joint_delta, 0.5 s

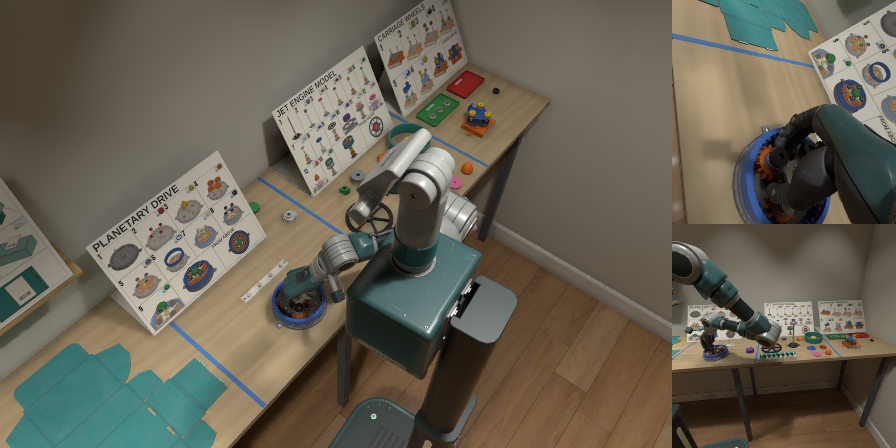R joints 7 42 -49 131 20 -64 21, 339 -32 59, -1 1 -100, 75 67 0, 41, tips 10 14 124, 24 70 125, 6 71 126, -10 41 64, -21 39 59. Torso joints 828. Base. Camera -151 526 1351, 35 -51 -79, -83 -56 0

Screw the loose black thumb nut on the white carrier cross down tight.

R499498498501493497500491t504508500i500500500m500500500r500499502l500500500 B500500501
